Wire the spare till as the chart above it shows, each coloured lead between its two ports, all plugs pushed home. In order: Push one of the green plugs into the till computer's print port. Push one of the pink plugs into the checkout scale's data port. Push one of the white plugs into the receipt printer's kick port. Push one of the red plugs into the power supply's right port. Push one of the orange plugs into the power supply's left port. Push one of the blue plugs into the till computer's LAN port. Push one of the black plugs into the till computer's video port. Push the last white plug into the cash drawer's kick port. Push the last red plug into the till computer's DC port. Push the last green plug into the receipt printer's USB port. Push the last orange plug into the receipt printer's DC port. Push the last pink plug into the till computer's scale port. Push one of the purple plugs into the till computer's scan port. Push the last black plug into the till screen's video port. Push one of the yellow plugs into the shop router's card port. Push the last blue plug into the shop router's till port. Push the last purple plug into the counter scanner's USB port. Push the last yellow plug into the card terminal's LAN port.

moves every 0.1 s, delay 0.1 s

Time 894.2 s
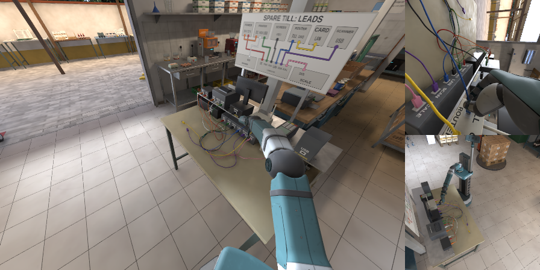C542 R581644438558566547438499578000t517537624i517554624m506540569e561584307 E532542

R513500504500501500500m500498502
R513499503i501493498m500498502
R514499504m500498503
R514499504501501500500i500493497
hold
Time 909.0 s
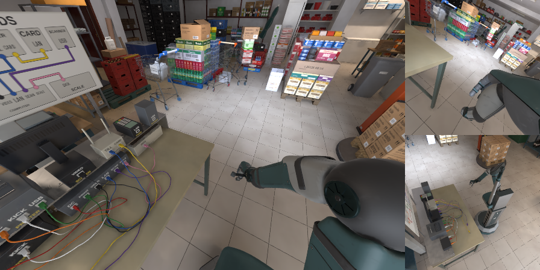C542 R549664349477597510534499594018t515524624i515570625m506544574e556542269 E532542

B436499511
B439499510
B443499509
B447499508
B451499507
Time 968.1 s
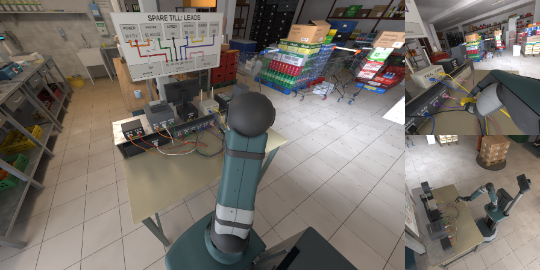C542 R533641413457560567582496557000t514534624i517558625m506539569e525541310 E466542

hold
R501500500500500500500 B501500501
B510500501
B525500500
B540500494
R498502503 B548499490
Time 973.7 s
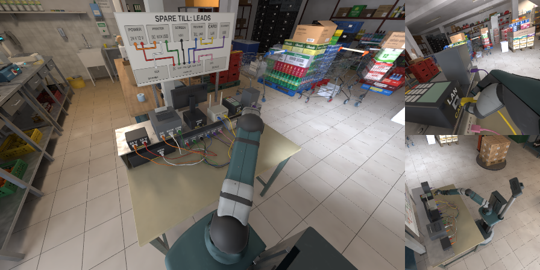C542 R579644475467555576592503538000t514534624i517558625m506539569e544578347 E466542

R498500503
R498500502
R498500502
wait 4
R497500502
R495500503500500500500
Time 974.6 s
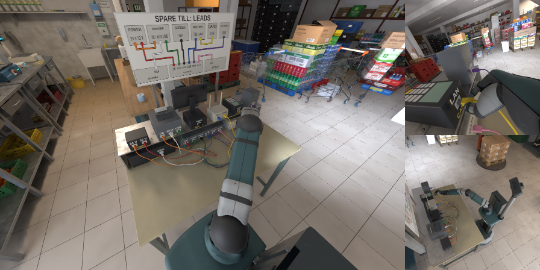C542 R578644477466555576592503539000t514534623i517558625m506539569e544579348 E466542

R495500504500499500500
R494501505
hold
hold
R497500502
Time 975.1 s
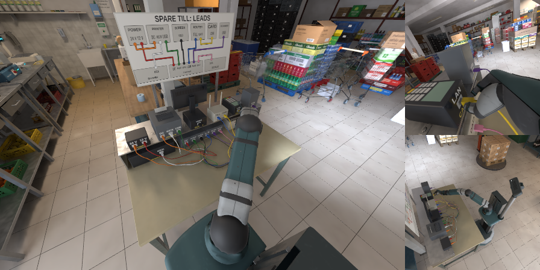C542 R577644477466555576592503539000t514535623i517558625m506539569e543580349 E466542

hold
hold
R494500504
R492500507500499500500
R489501509
R488502510500498500500
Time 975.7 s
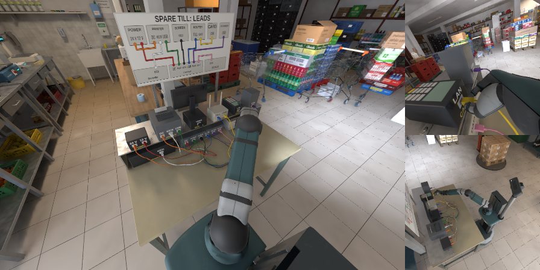C542 R576644478465555576592504539000t513535623i516559625m506539569e543580349 E466542

R487503510
R487503510
R490502509
R493500506
R493501507m500498503
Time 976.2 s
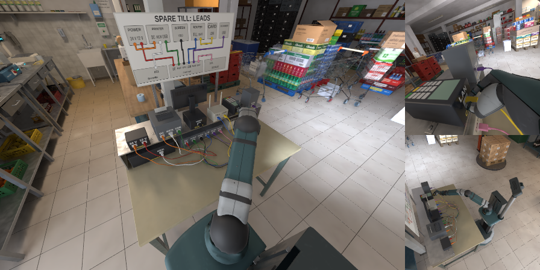C542 R574644480464555575591504540000t512538622i516561626m506539569e542582350 E466542

hold
Rm500498503
Ri503483494m500498503
Rm500498503
Rm500499503
R493501507
R496501505
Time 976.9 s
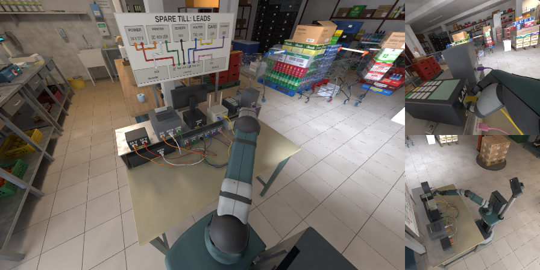C542 R574644481464556575591504540000t512539622i517562626m506535575e542582351 E466542

R499500502501500500500
R501500500
R501500499500500500500
R502500499500500500500
hold
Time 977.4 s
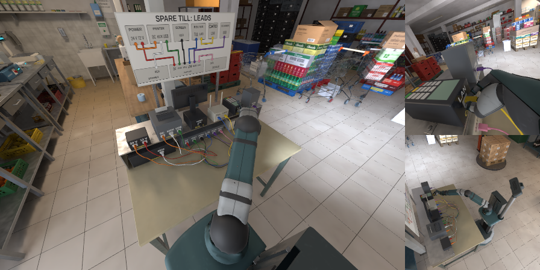C542 R576644479465555576592504540000t513538622i518562626m506535576e543582349 E466542

Ri501484494
Ri501485495
Rt503514495i501489497
Rt501505498i500496499
Rt500499500i500501500
Rt500497500i500503500
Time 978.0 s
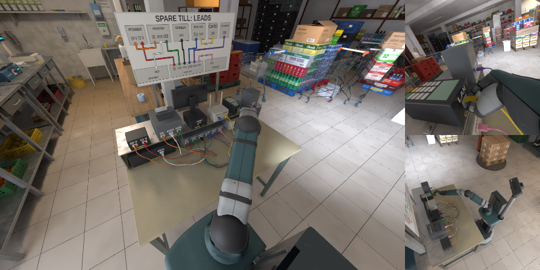C542 R576644480465555576592504540000t513538623i518562626m506535576e543582350 E466542

R500500499t500496500i500505500
Rt501491500i499507499m500504499
Rt502490501i498505499m500506499
Rt502492501i498502499m500506499
Ri498500500m500505500
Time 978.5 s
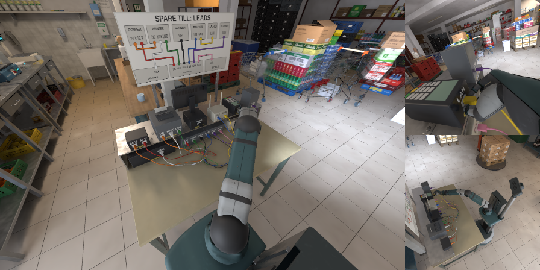C542 R575644479465555576592504540010t514529623i517569626m506538575e543581349 E466542

R502498497m500502500
R504496494500501500500t500500501m500502500
R505494490
R505493488
R506491486499501499500
